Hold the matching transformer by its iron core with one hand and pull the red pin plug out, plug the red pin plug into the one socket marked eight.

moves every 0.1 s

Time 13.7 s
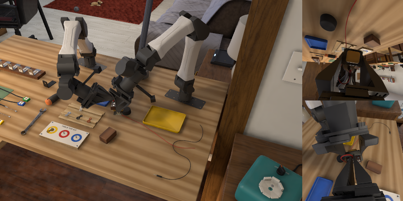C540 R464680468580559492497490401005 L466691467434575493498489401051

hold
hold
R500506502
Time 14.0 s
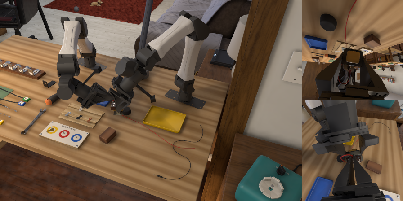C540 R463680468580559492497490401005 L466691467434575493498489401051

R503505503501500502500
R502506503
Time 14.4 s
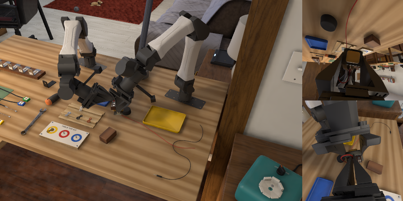C540 R464681468580559492497490401005 L466691467435575493498489401051

R500505502
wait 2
R500508501502500503500 L482474492494502512500
R499514501503500503500 L480470491493502513500
R498520501503501504500 L476465491492503515500
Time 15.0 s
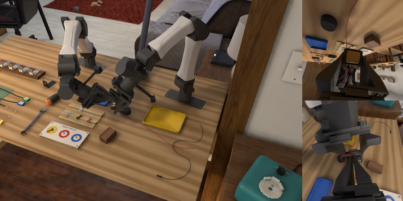C540 R463681468580560492497491401005 L466691468434575493498489401051

R497528501505501506500 L472458488491503518500
R495541503507501510500 L466446486489503522500
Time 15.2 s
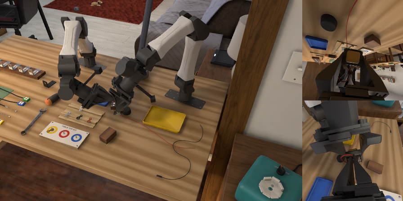C540 R463682468580560491496491401005 L466691467434575493498489401051

R492551504509502513500 L459434486486505527500
R487560505511503516500 L455423483484506531500
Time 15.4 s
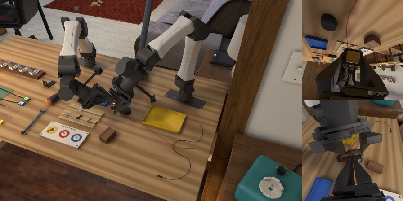C540 R463683468579560491496491401005 L465690468434574493498489401051

R486569508513502519500 L450412482482507534500
R481577509514503521500 L446402481480507538500
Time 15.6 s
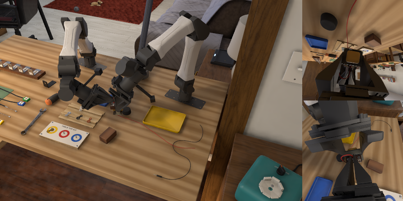C540 R463684468579561492496491400005 L465690468433574494497489401051

R481586511516503523500 L443393479478508541500
R481587512516503524500 L442391479
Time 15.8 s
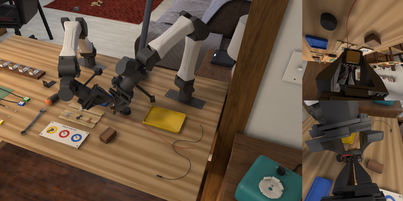C540 R463684468579561491496491401005 L465690467433573493497489401051

R481586512 L443393480
R481579510515503521500 L446401481480507538500
R484570509514503519500 L451412482482506534500
R489561508512502516500 L455422482483505531500
R490550505510502513500 L461433483486504527500
R496534504507501507500 L470450487489503520500
R499517501504500502500 L480468492492502513500
R502505501501499499500 L488479493495500508500
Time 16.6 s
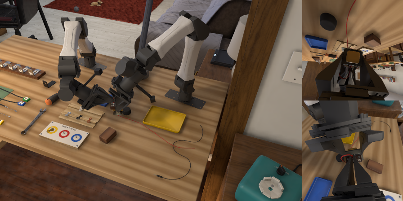C540 R464683468580560491497490401005 L466691467434575493497489401051

R504495501500499496500 L495488496497499504500
R504493501500499496500 L495490497497500504500
